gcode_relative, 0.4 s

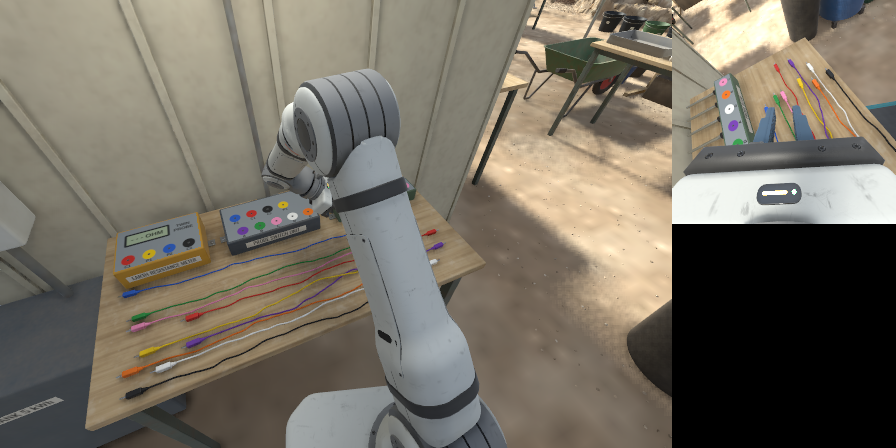R 583 41 185, 7 -77 -63, -99 4 -16, 24. Base. Camera 3 143 732, 69 -7 -72, -9 -100 0

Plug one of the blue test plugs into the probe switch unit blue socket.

G91 G1 X20.8 Y27.6 Z-65.8 A-7.9 B7.6 C14.7 S23.9
